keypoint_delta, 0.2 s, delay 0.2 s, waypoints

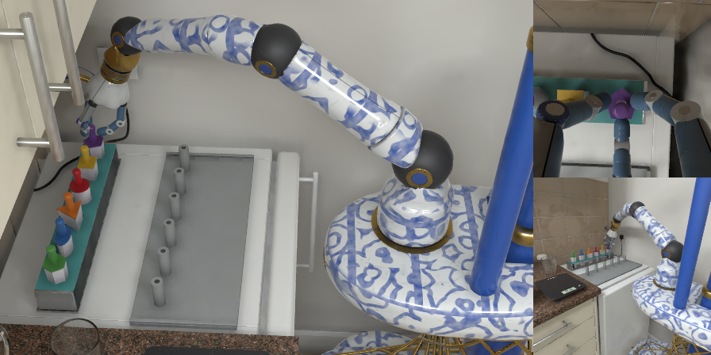R -375 1108 1367, -42 91 0, 47 22 86, 24, tips 0 -21 147, 17 9 146, -17 10 146. Base. Camera 2091, 0 68 74, 100 0 0

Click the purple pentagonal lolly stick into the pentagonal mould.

R517430494495497492505501509t500496500i504503500m496503500 B500500500
